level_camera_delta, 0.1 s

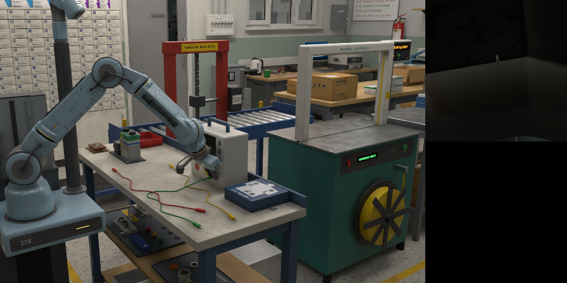R -9 532 1513, 38 89 26, 57 0 -82, 23. Base. Camera 587, 0 26 97, 100 0 0

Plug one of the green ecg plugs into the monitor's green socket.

R498498499 B500500500
